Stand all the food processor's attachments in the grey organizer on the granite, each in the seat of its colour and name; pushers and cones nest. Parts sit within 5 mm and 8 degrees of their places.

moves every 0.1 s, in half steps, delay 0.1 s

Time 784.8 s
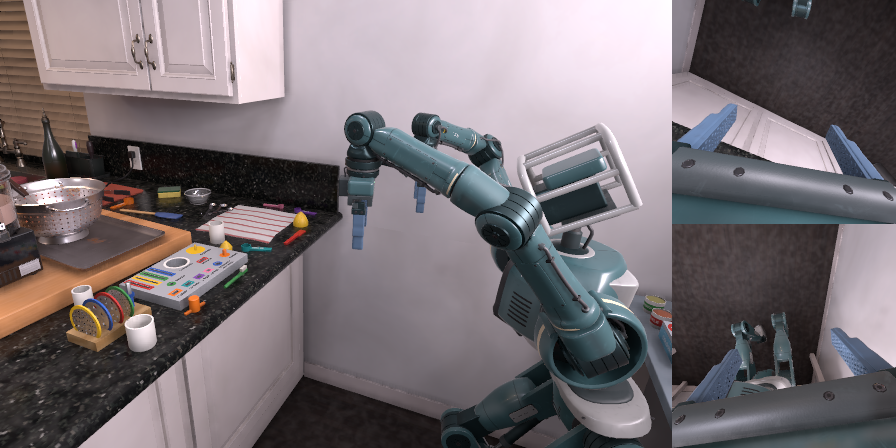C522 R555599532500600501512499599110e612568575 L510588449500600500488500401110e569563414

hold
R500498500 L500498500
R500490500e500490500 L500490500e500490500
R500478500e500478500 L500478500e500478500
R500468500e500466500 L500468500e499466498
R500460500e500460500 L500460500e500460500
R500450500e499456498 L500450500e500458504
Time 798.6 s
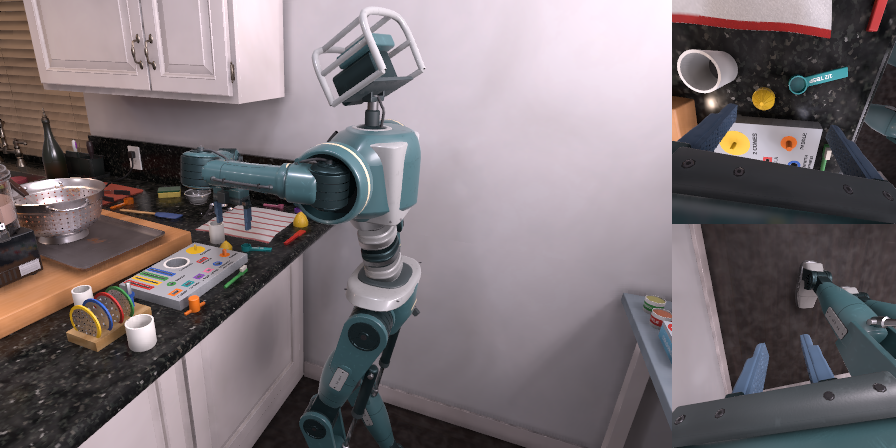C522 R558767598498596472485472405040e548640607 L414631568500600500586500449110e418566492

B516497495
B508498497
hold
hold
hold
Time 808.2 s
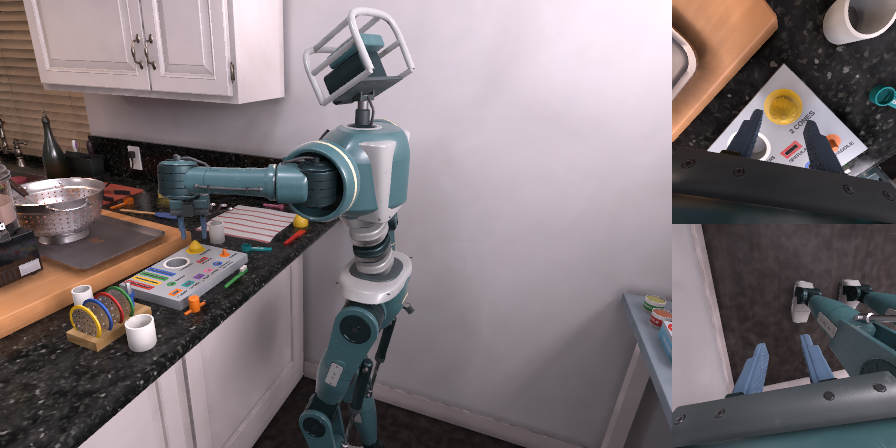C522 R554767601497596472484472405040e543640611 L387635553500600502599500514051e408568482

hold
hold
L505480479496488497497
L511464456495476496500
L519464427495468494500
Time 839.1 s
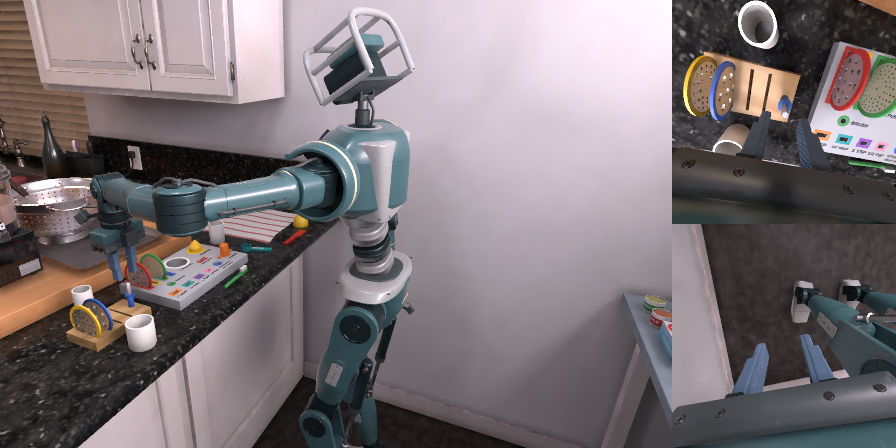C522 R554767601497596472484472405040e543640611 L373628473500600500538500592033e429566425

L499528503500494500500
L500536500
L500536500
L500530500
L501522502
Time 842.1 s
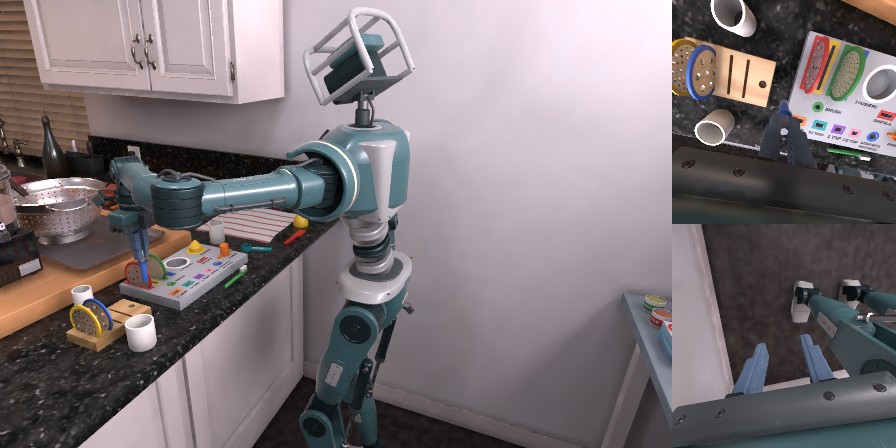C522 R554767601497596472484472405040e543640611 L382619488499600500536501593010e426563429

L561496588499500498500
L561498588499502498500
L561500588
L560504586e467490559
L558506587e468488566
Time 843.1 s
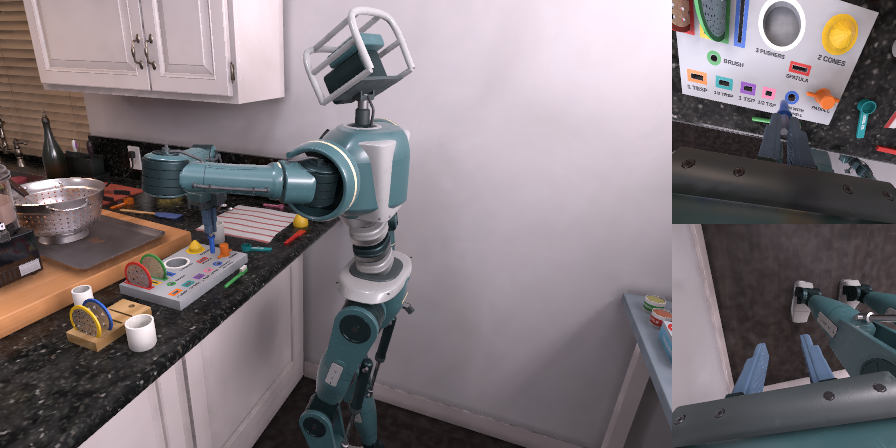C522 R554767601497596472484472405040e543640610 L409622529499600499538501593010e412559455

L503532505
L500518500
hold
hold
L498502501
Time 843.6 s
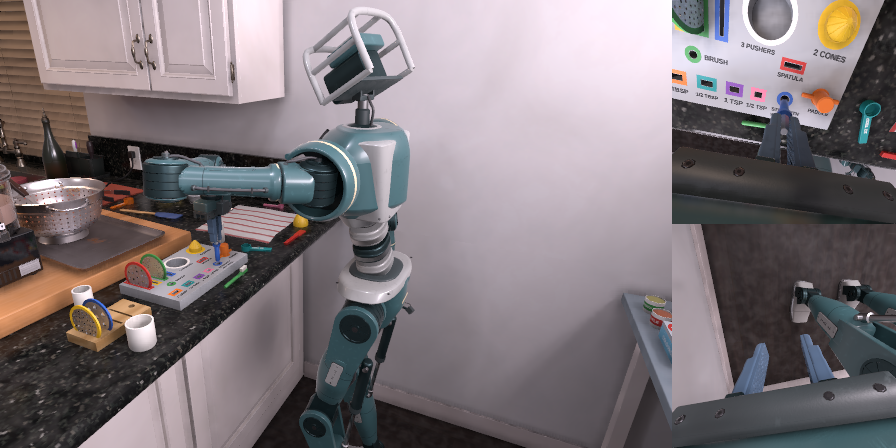C522 R554767601497596472484472405040e543640610 L411629531499600499538501592010e411562458

L496504502
L496506502
L498506501
L500506500
L500504500
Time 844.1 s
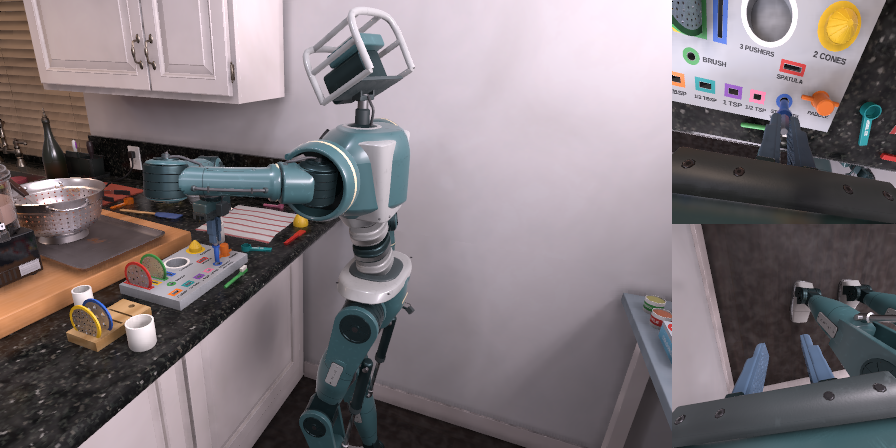C522 R554767601497596472484472405040e543640610 L410630531499600499538501592010e411563458

hold
L500502500
hold
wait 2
L500502500
L500504500
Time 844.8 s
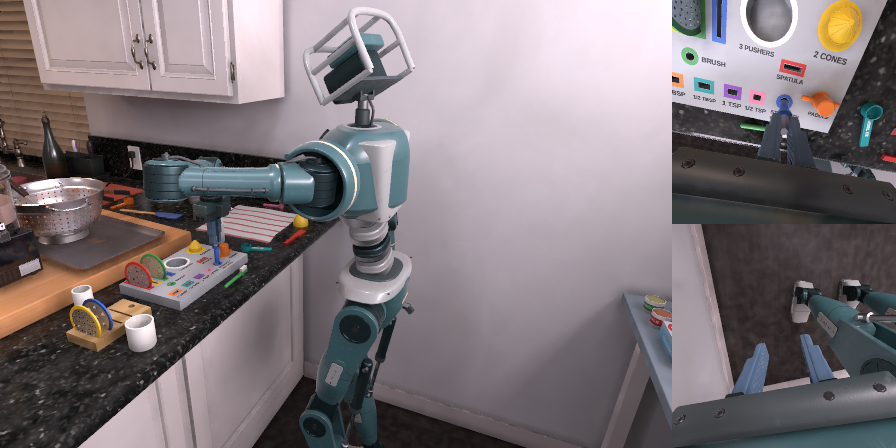C522 R554767601497596472484472405040e543640610 L410631531499600499538501592010e411563458

L500506500
L500506500
L500506500
L500508500
L501508502
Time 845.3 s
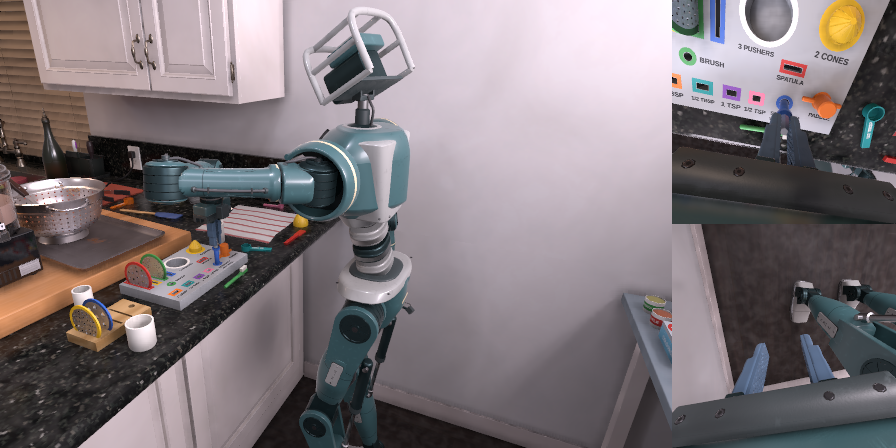C522 R554767601497596472484472405040e543640610 L410632531499600499538501592010e411564458

hold
L500502500
hold
hold
L500506500
L500512500
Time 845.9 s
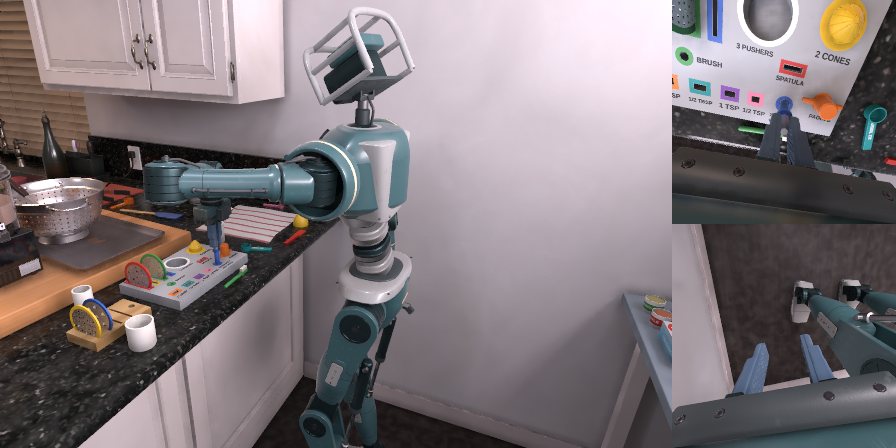C522 R554767601497596472484472405040e543640610 L410633531499600499538501592010e411565459

L500514500
L500514500
L500512500
L500508500
L500504500
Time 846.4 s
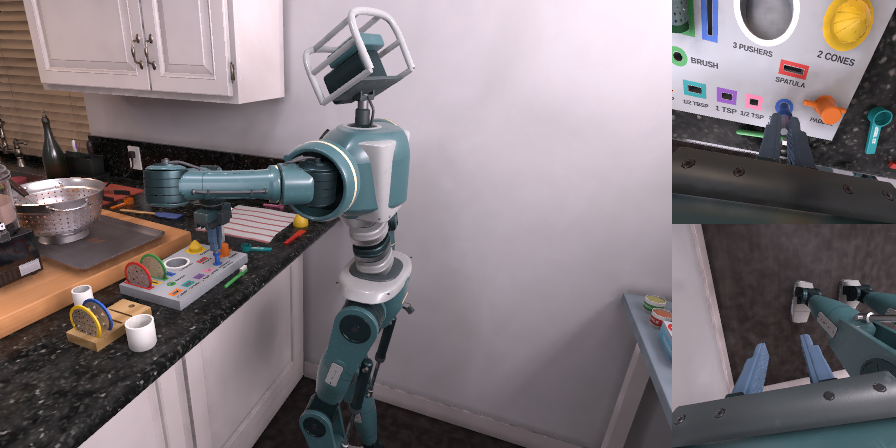C522 R554767601497596472484472405040e543640610 L410637531499600499538501592010e411566459

hold
hold
hold
L500500500500500500512
hold
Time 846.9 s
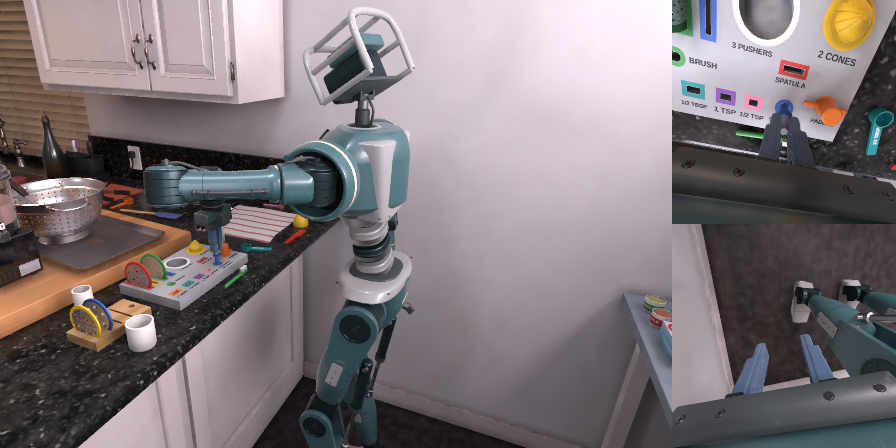C522 R554767601497596472484472405040e543640610 L410637531499600499538501592011e411566459

hold
hold
L500492500
L500478500
L500462500
L500452500
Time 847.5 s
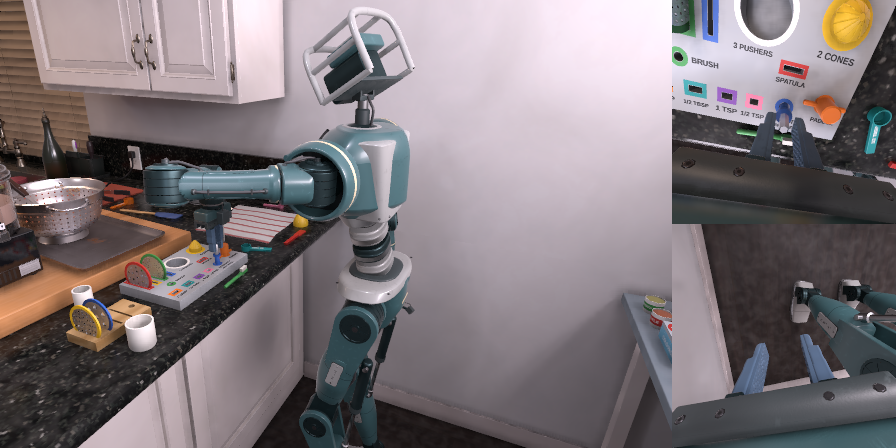C522 R554767601497596472484472405040e543640610 L410634531499600499538501592022e411565458

L500460500
L500480500
hold
hold
L496482484499508498540
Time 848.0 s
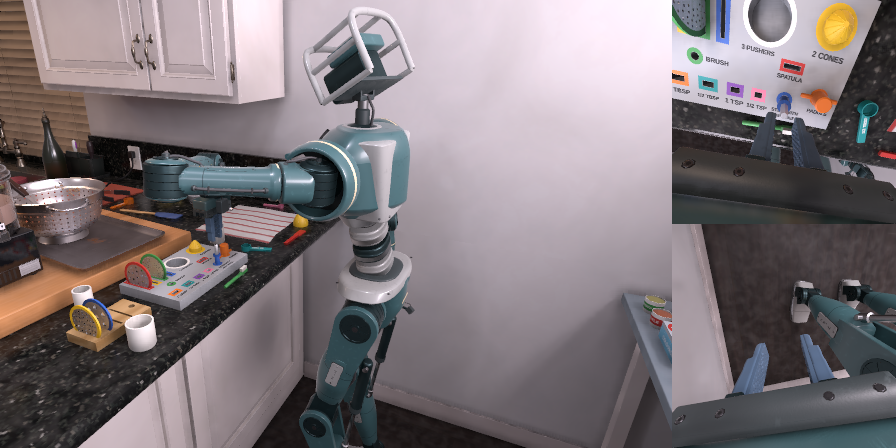C522 R554767601497596472484472405040e543640610 L410628531499600499538501592022e411562458

L492468463496516497540
L483468437495520496540
L479480416494522496540e526492433
L476488405494522496540e534496422
L475492398495522496500e540502421
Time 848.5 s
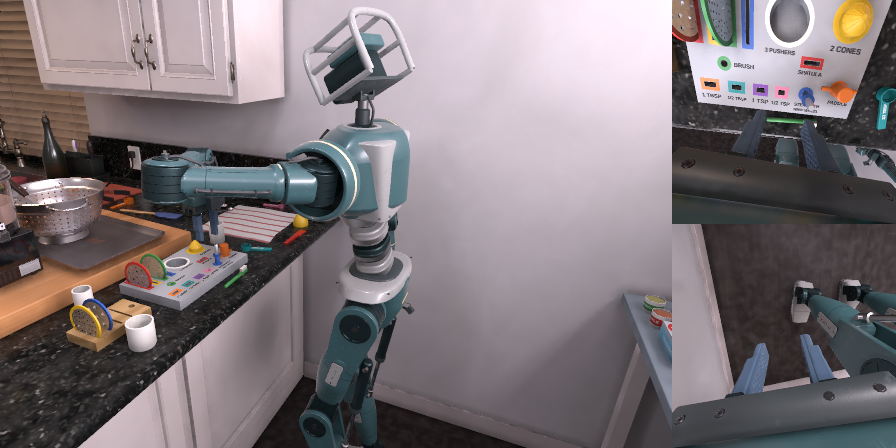C522 R554767601497596472484472405040e543640610 L407621517501600495552503585054e417560443

L475496398495520496500e544506424
L475498398495520496500
L475500398495520496500
L474500397494520496500
L475502398494520496500
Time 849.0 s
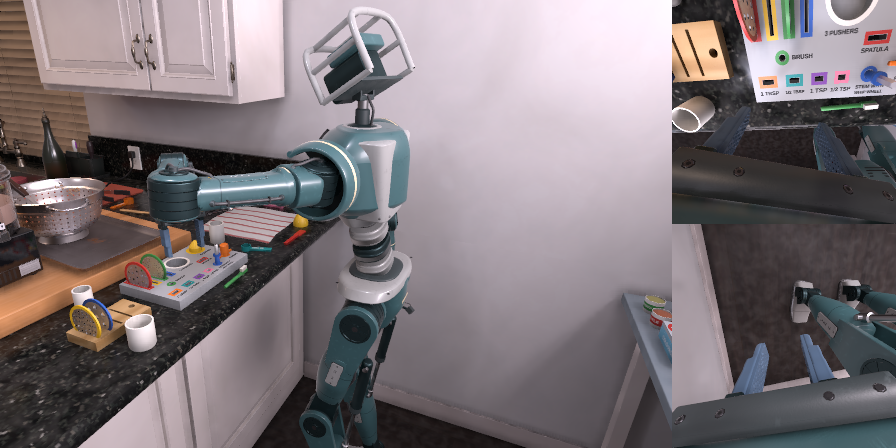C522 R554767601497596472484472405040e543640610 L401621492505600492566503575080e427562428

L473504399495520496500
L473508399495520496500
L475512398495520496500
L477516402495520494500
L477522406495522494500
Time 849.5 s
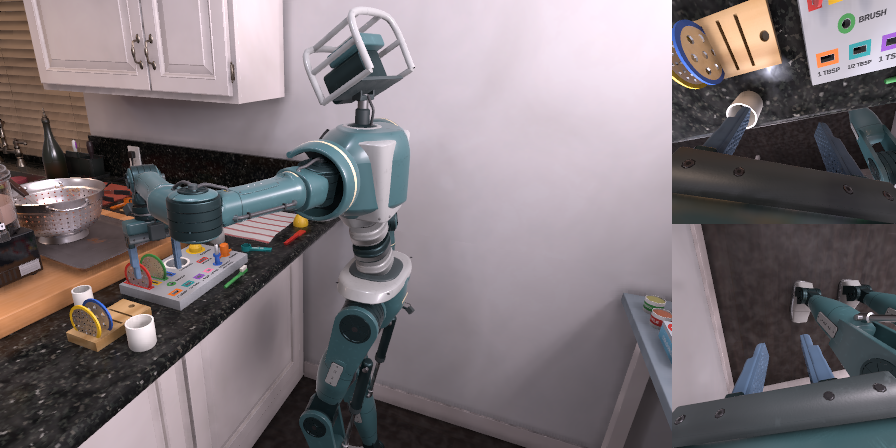C522 R554767601497596472484472405040e543640610 L394623463507599486579503561080e441567414

L480534422495520496500
L487546444497518495500
L491548469498512496500
L494544485497508499500
L500526496
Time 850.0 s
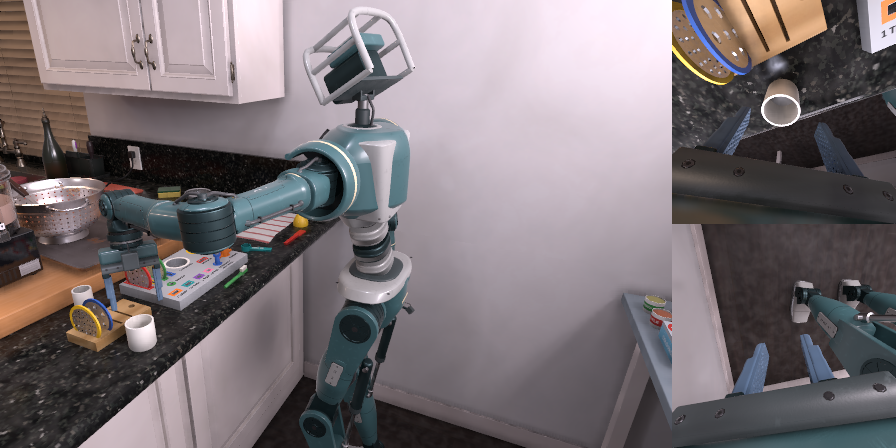C522 R554767601497596472484472405040e543640610 L390632447510598483587500549080e444568412

hold
L500500500500500500500
hold
hold
L503516496
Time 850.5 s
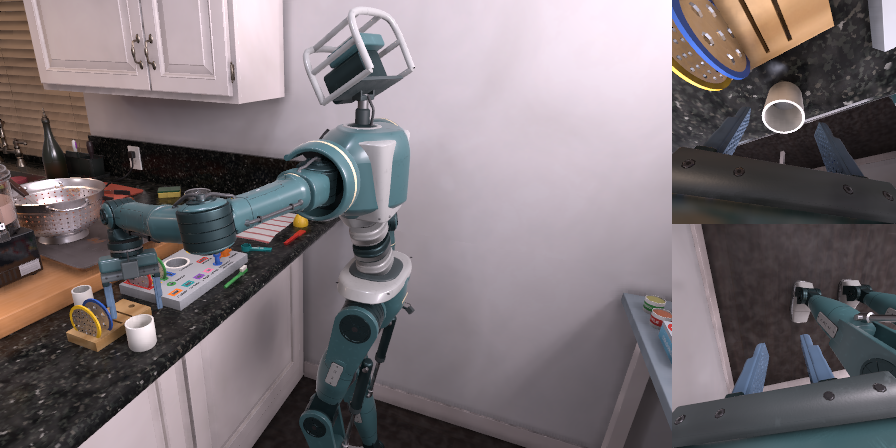C522 R554767601497596472484472405040e543640610 L390635447510598481588500547080e444569413

L504532494
L504540491
L503538492
L504532494
L503522496
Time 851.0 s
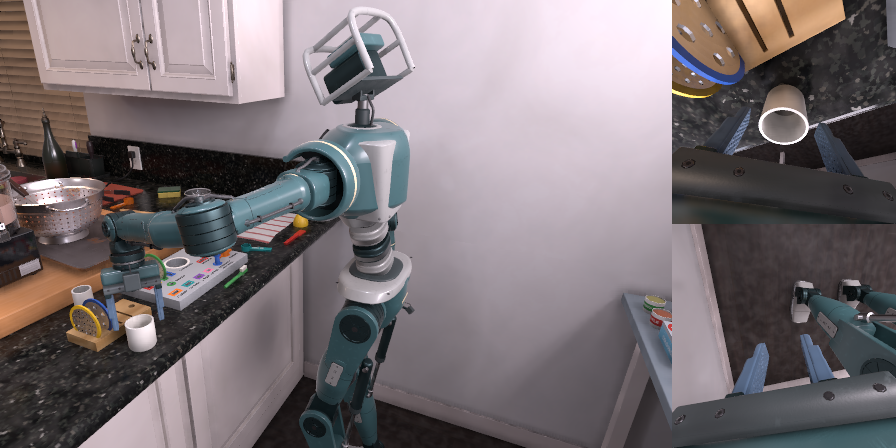C522 R554767601497596472484472405040e543640610 L391642445510598481588500547080e444570413

L502512499
hold
hold
L500500500502500499470
hold
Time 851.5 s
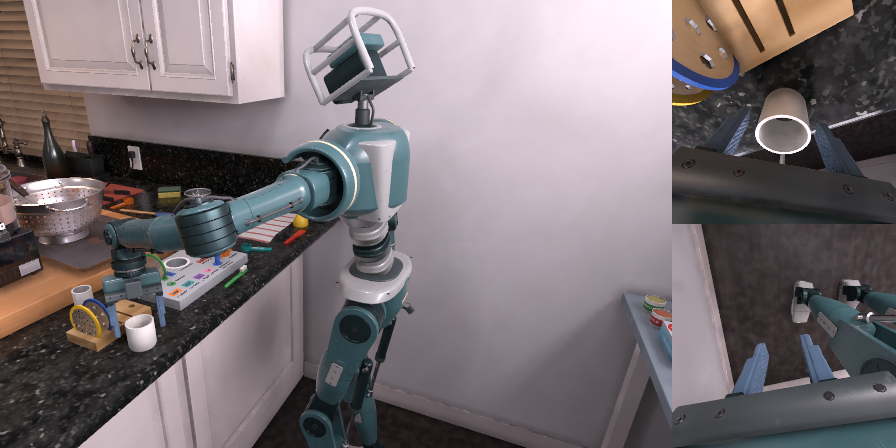C522 R554767601497596472484472405040e543640610 L391646445510598481588500547080e444570413

hold
hold
hold
hold
hold
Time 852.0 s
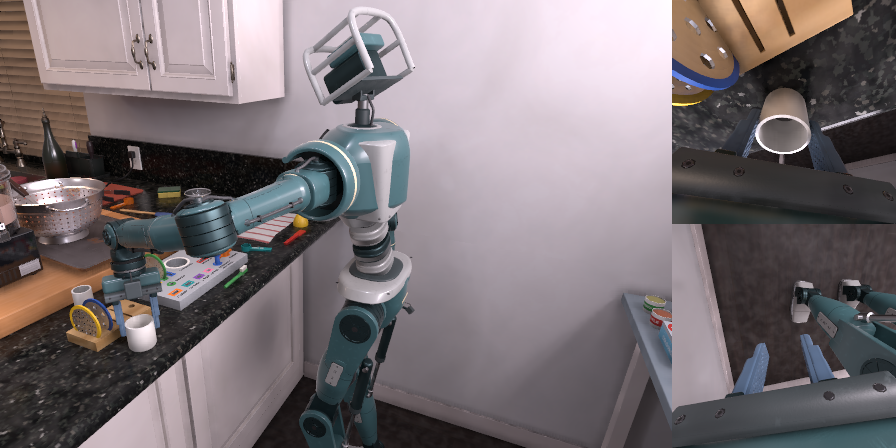C522 R554767601497596472484472405040e543640610 L391646445510598482588500547057e444570413

L500500500500500500492
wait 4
L502480499
L504460503500498500500
L515442512500494500500
L529438526500490500500
L541442549500486500500
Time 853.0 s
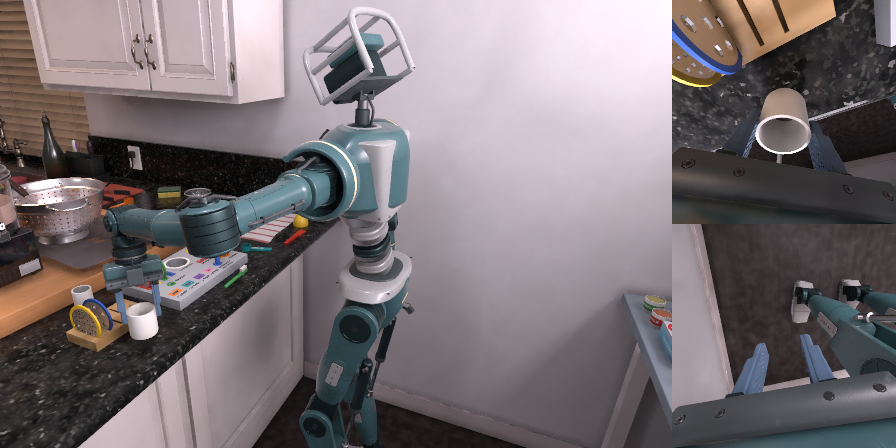C522 R554767601497596472484472405040e543640610 L393637446510598483587500549057e446569411

L547454575500482500500
L543466593500480500500e468490521
Re501500506 L534476602501478497500e453484531
L524484604501478497500e440480544
L514490607500480500500
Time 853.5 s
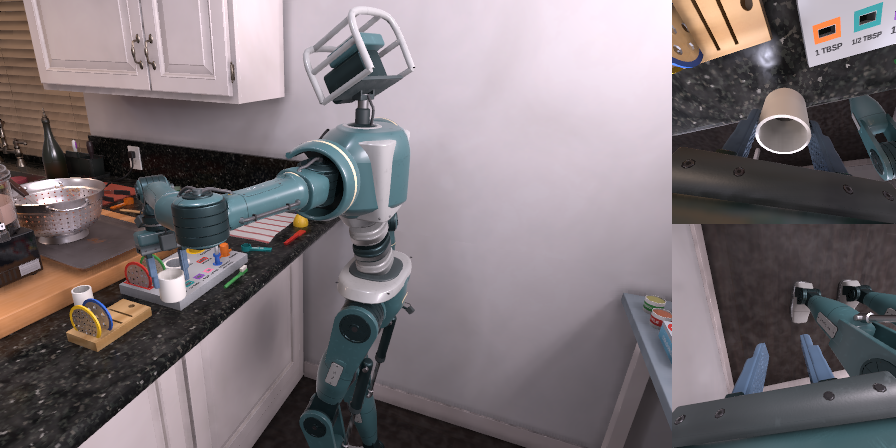C522 R554767601497596472484472405040e543640610 L403627468513598485577500564057e441567414

L505494610500480500500
L498496609502480499500
L489496609502478499500
L480500607501478502500
L471502605501480502500e447488590
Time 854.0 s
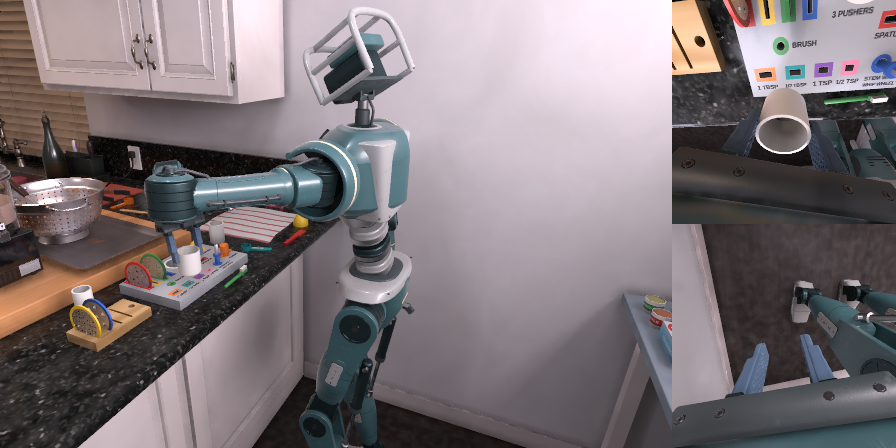C522 R554767601497596472484472405040e543640610 L403625497515598487564500577057e423563432

L463502602502480499500
L454504598500480500500
L446508593500480500500
L439512583501480502500
L435518567501480502500
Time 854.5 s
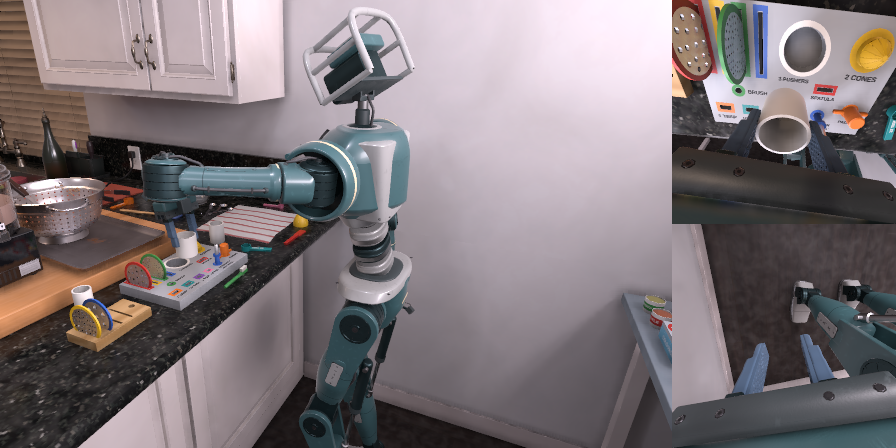C522 R554767601497596472484472405040e543640611 L391627523518598490548500588057e411563458

L441526544501484502500
L452532525501488502500
L471534510500492500500
L489532501
L499520498
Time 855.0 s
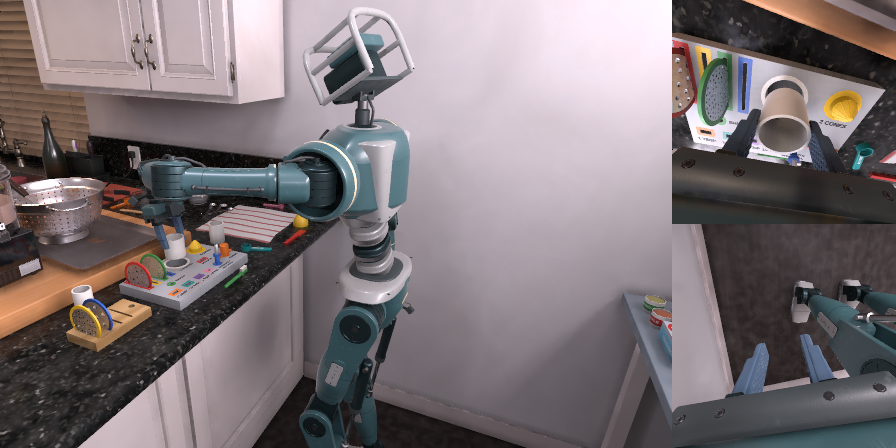C522 R554767601497596472484472405040e543640611 L380634532519598492538500593057e408567473

hold
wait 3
L502502499
L502504499
L501506497
L499508498
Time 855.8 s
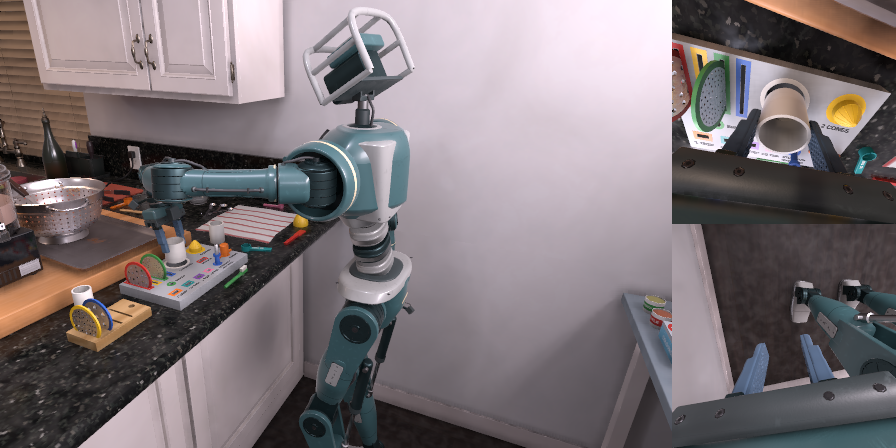C522 R554767601497596472484472405040e543640611 L380636531519598492538500593057e408569473

L500508500
hold
L500502500
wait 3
L500502500
hold
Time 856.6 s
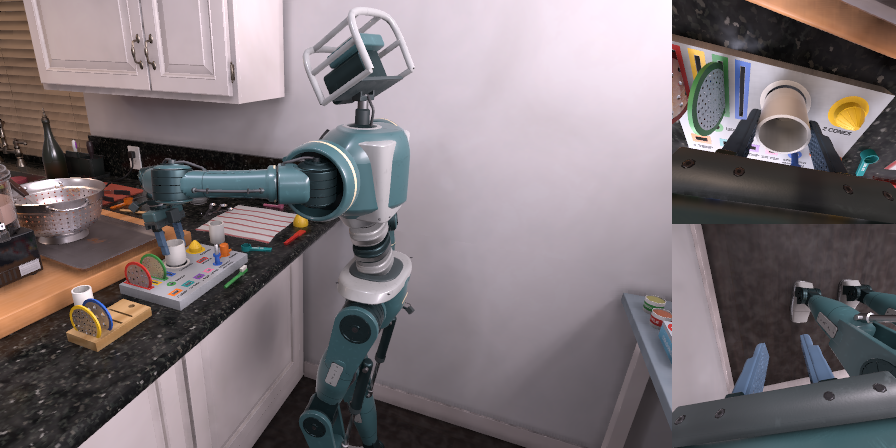C522 R554767601497596472484472405040e543640611 L380637531519598492538500593057e408569473

L501504502
L501504502
L500506500
L500506500
L500508500
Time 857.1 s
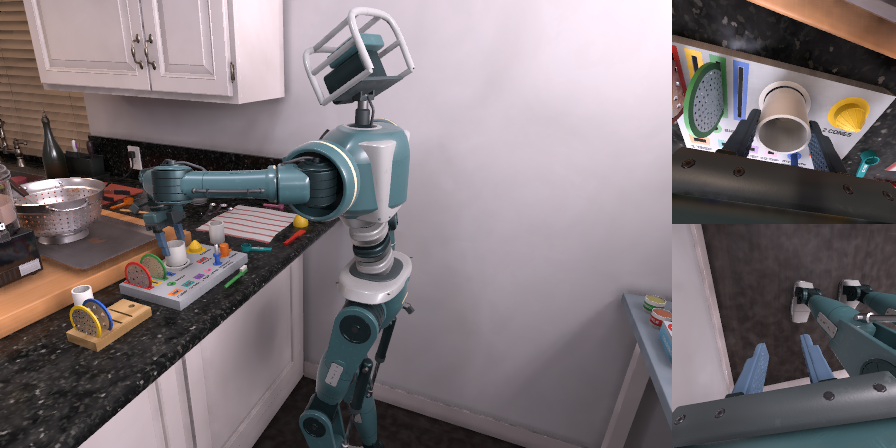C522 R554767601497596472484472405040e543640611 L380639531519598492538500593057e408570473

L500508500
hold
hold
hold
L500506500
L500512500
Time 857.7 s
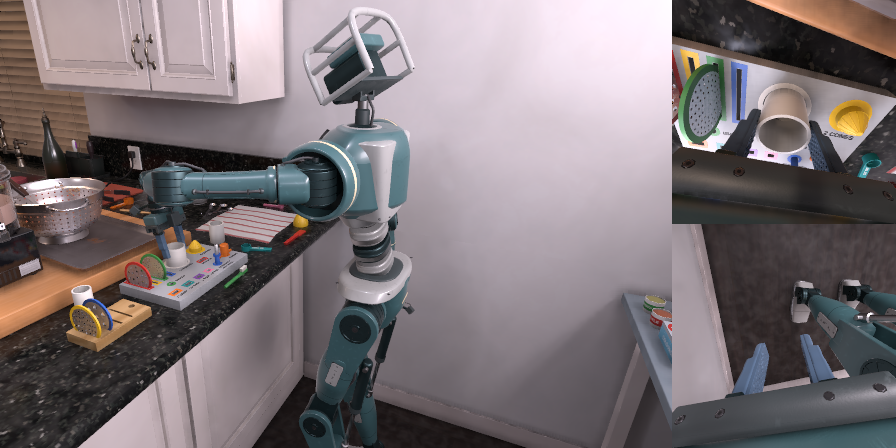C522 R554767601497596472484472405040e543640611 L380640531519598492538500593057e408571473

L500516500
L500516500
L500514500
L500508500
hold
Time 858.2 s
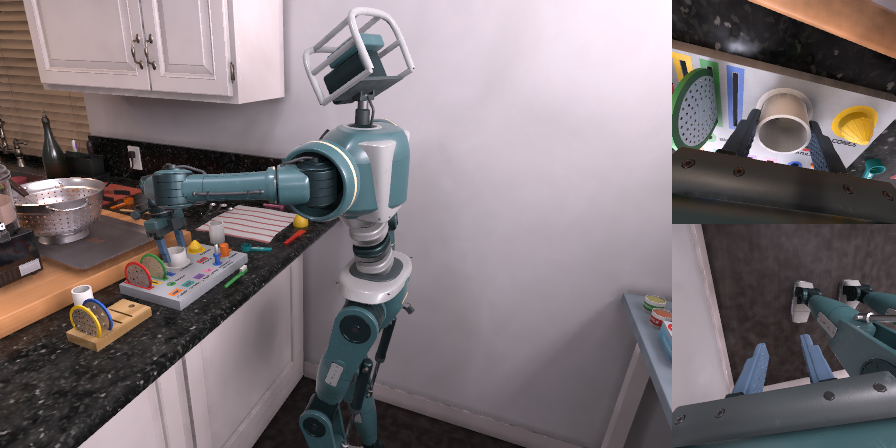C522 R554767601497596472484472405040e543640611 L380644531519598492538500593057e409573474

hold
L500500500500500500513
hold
hold
hold
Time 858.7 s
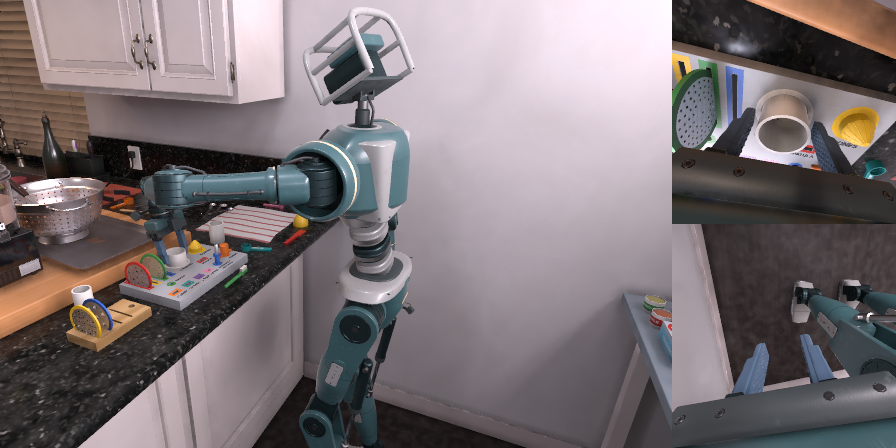C522 R554767601497596472484472405040e543640611 L380644531519598492538500593070e409573474

L500498500
L496484502
L495466503
L491452505
L490450503
L492466502
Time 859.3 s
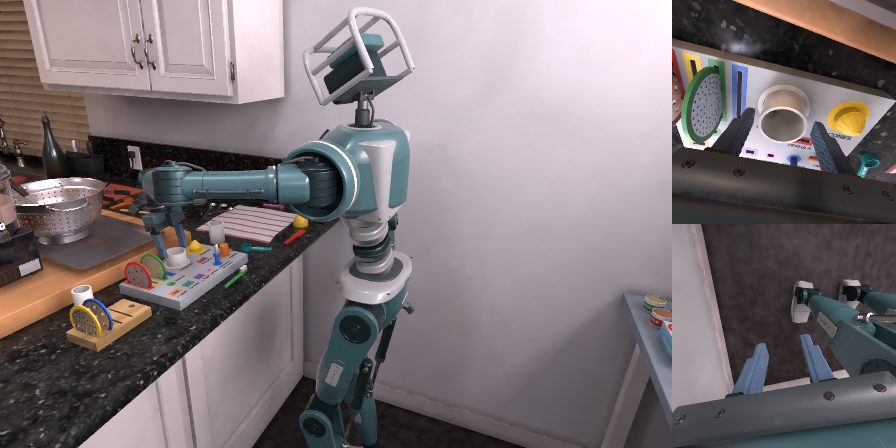C522 R554767601497596472484472405040e543640611 L379638531519598492538500593070e408570474

hold
hold
hold
L504476512505504504503
L508454525506508508500e501472497
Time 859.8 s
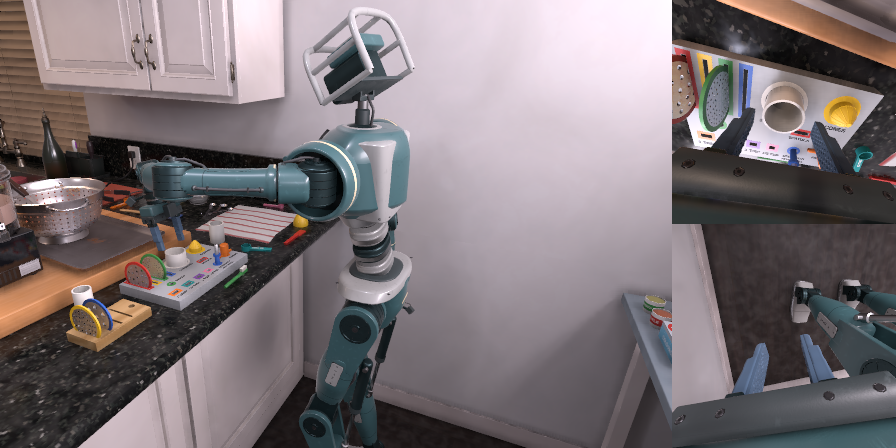C522 R554767601497596472484472405040e543640611 L378633532519598492538500593070e408568474

L518452552510512511500e501470511
L528468576512514514500e499480530
L534480593512516514500e501486542
L538488600513516516500
L539494602511516517500
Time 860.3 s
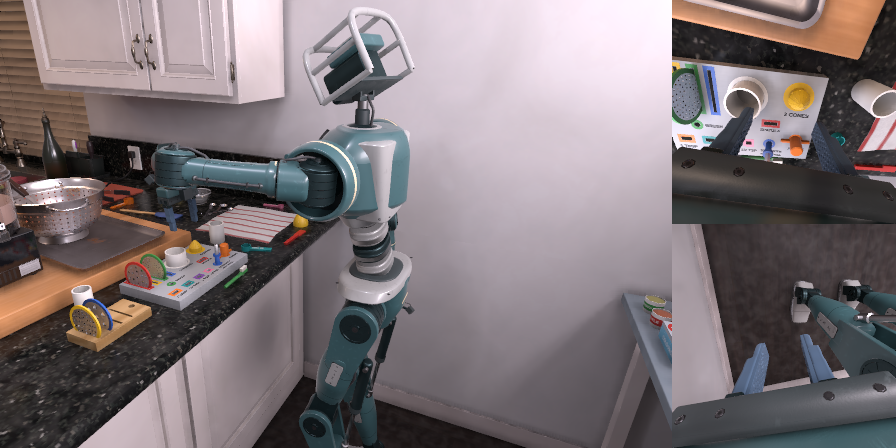C522 R554767601497596472484472405040e543640611 L384624550507600500549496587073e409562479

L538498600510516515500
L536502601510516515500
L534508597510516515500
L530512586510516515500
L528518571508514516500
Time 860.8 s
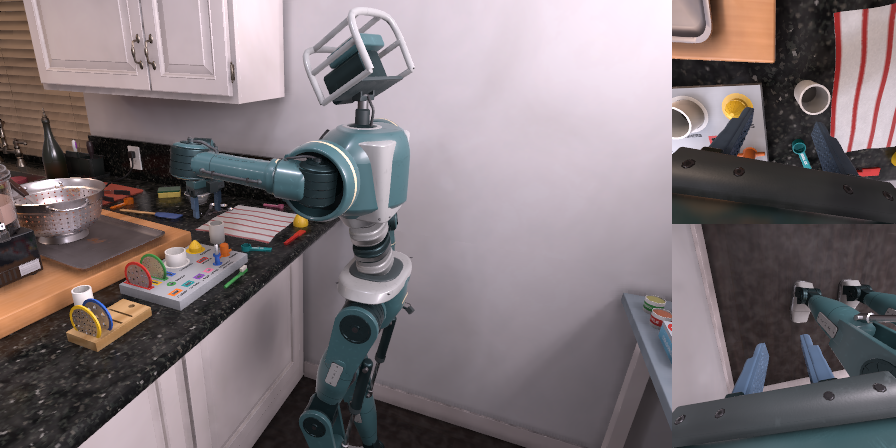C522 R554767601497596472484472405040e543640611 L393625576493599509562497578073e411562496

L518526549507510514500
L510530529505508511500
L503522510
hold
hold
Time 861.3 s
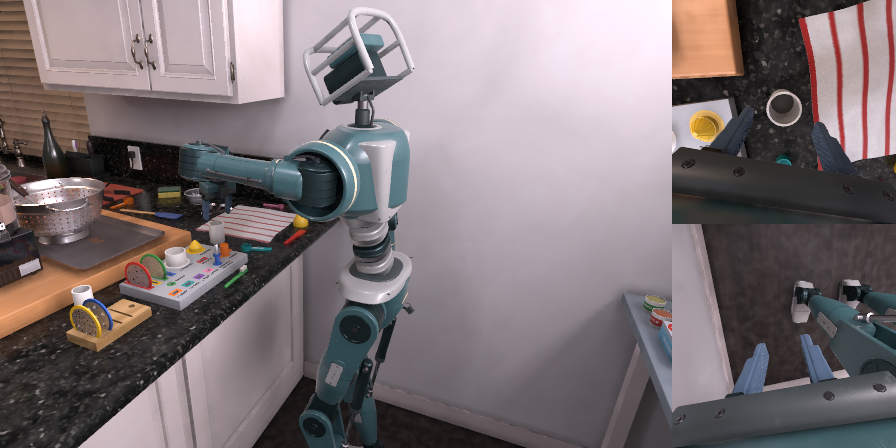C522 R554767601497596472484472405040e543640611 L397630585485598514568500573073e413565504

L500500500
L498502501
L495514503
L492528506
L492536506
L494534505
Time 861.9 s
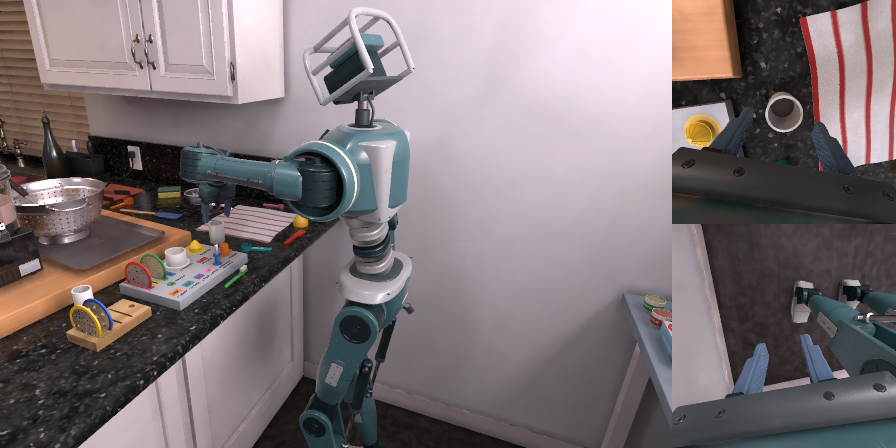C522 R554767601497596472484472405040e543640611 L396634586485598514568500573073e413567505

L496528505
L497520504
hold
hold
hold
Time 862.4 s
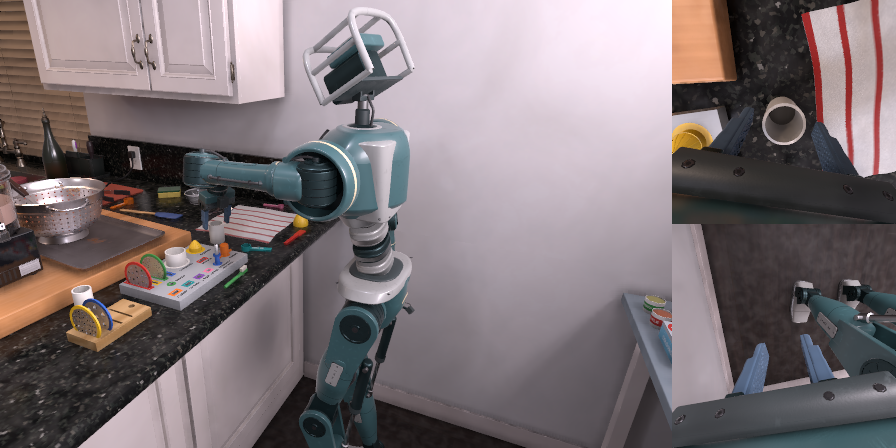C522 R554767601497596472484472405040e543640611 L395640587485598514568500573073e414570507

L500500500500500500470
hold
hold
hold
hold
hold
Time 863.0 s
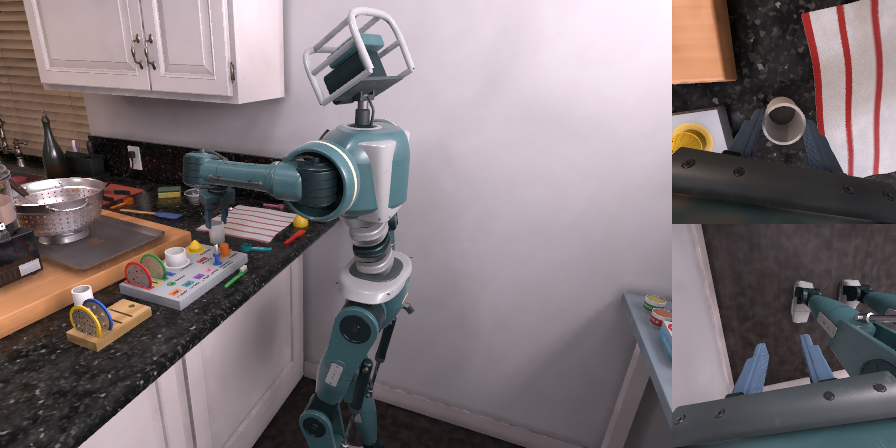C522 R554767601497596472484472405040e543640611 L395640587485598514568500573049e414570507

hold
L500500500500500500492
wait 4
L500480500
L499456498
L498432496
L496420488
L492412471500498500500
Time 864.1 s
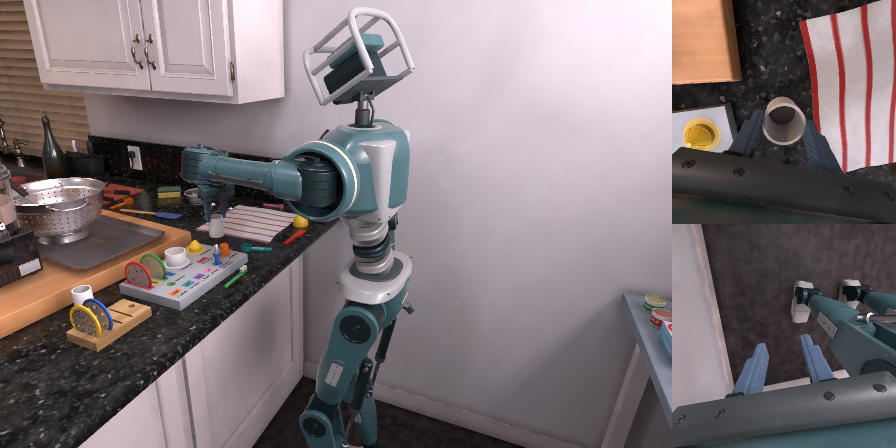C522 R554767601497596472484472405040e543640611 L395632586485598514568500574049e414566506

L485414449500496500500
L479430423500496500500
L474452405499496498500e487466408
L471472396499496498500
L469484392500496500500
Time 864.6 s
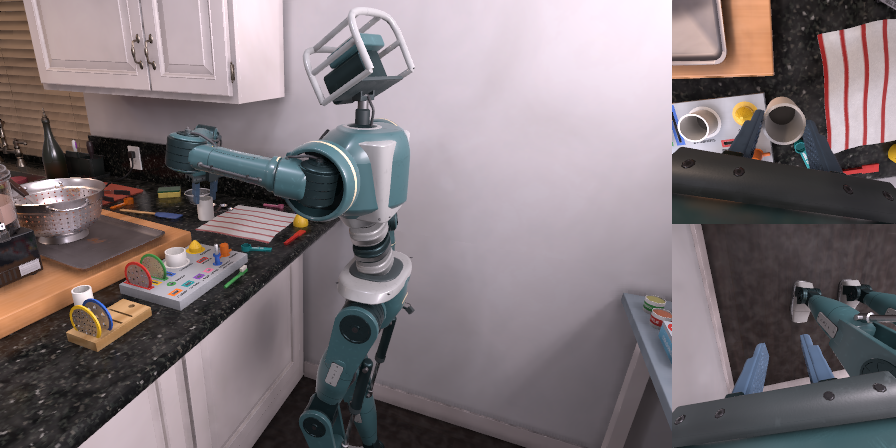C522 R554767601497596472484472405040e543640610 L390611568484598514565500576049e410554484

L470496389500496500500
L471500391500494500500
L471506396
L474514405497496499500
L481528429497496499500
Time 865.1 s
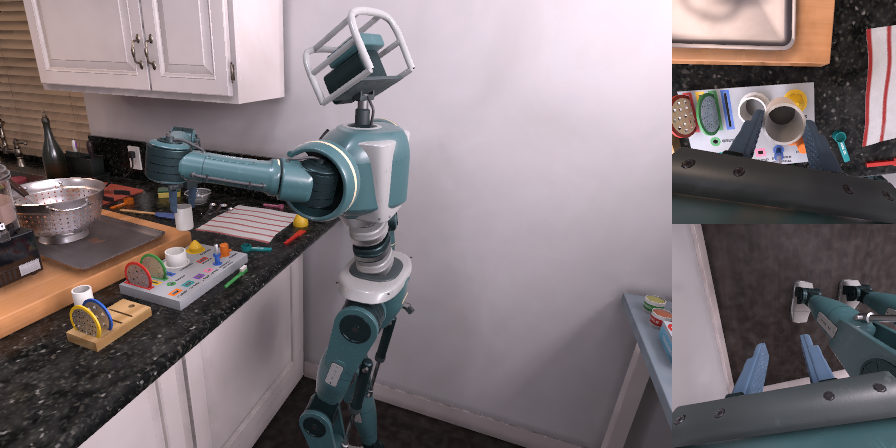C522 R554767601497596472484472405040e543640610 L383610543483598514563499578049e411555462

L487540453500496500500
L493540477
L498534492
L500520500
hold
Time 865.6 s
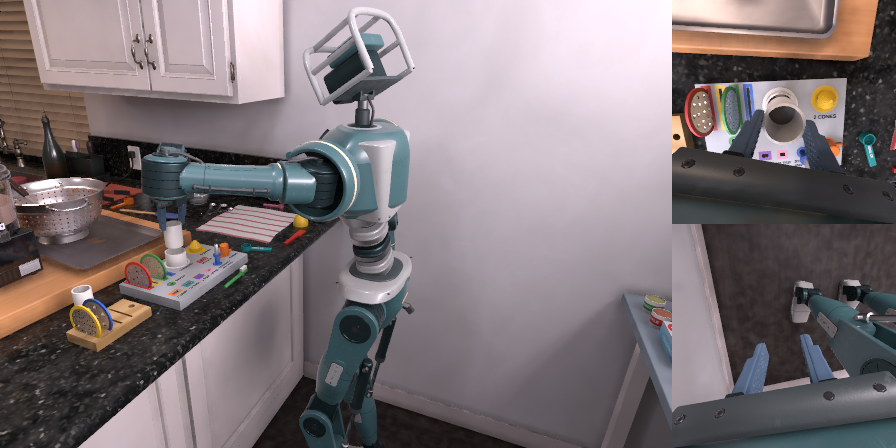C522 R554767601497596472484472405040e543640611 L380620531483598513561500579049e413560453

hold
hold
L498502501
L498504501
L500506500
L500506500
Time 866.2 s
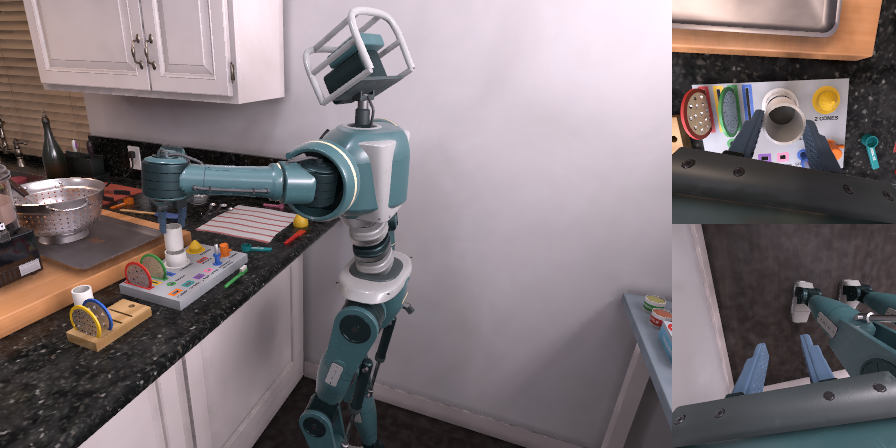C522 R554767601497596472484472405040e543640611 L380621531483598513561500579049e413560453

L500506500
L500504500
L500502500
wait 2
L500502500
L499504498
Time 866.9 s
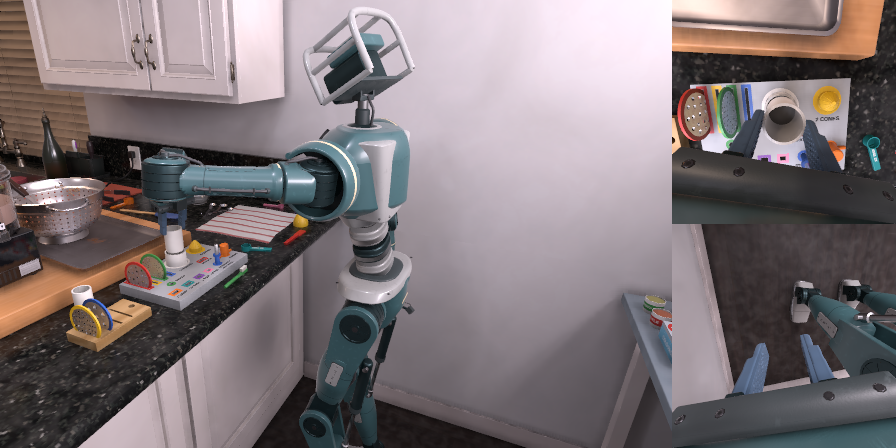C522 R554767601497596472484472405040e543640610 L380622531483598513561500579049e413561453

L499504498
L500504500
L500506500
L500508500e499498503
L500508500e499498503
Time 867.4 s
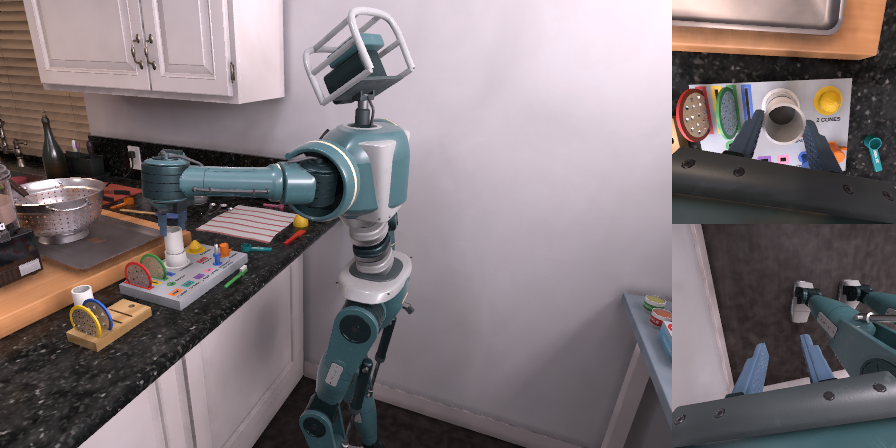C522 R554767601497596472484472405040e543640610 L380623531483598513561500579049e413562453

Re500500504 L501506502e499498503
L500506500
hold
hold
hold
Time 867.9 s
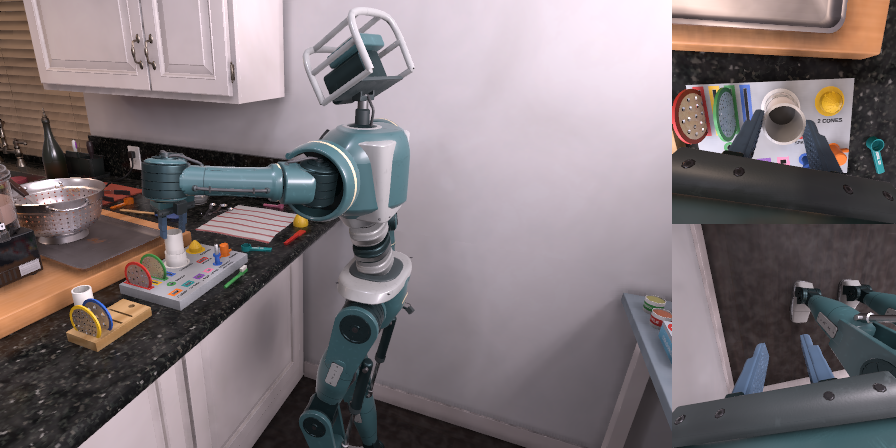C522 R554767601497596472484472405040e543640611 L380625531483598513561500579049e413561454

L500510500
L500522500
L500528500
L500528500
L500528500
L502528499
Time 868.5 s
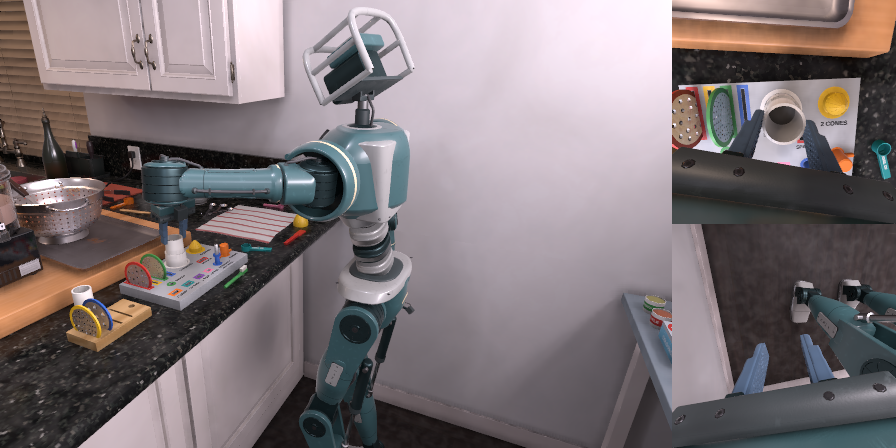C522 R554767601497596472484472405040e543640611 L380630531483598513561500579049e412564454

L503528501
L500526500
L500518500
L500510500
hold
